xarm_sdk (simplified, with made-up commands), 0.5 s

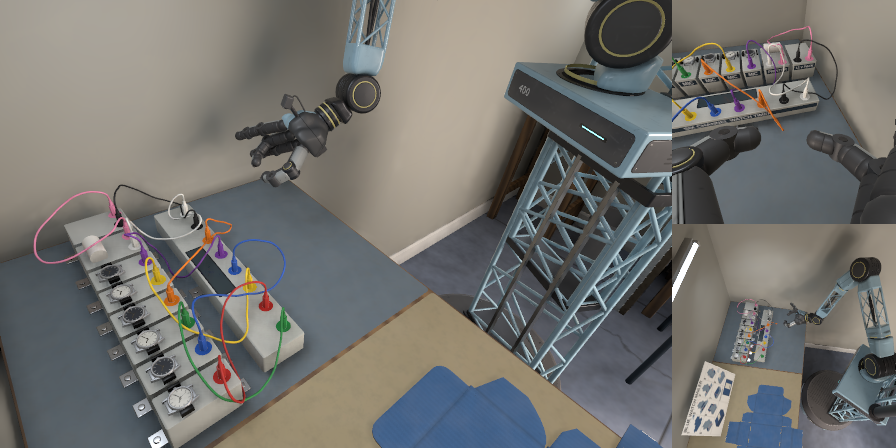R 724 -104 159, 80 23 -56, 25 -97 -4, 50, tips 0 -38 160, 30 125 157, 0 36 162, -30 123 158. Base. Camera 756 662 612, -22 -76 -61, -97 21 9
arm.set_servo_cartesian([724.3, -104.4, 158.9, -175.9, -55.8, 10.8])
arm.set_gripper_position(280)
arm.move_thumb(0.0, -37.7, 159.7)
arm.move_index(30.3, 124.5, 156.7)
arm.move_middle(0.0, 35.8, 161.8)
arm.move_ring(-30.3, 123.3, 158.3)
base.move(0.0, 0.0, 0.0)

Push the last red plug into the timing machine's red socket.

finish()
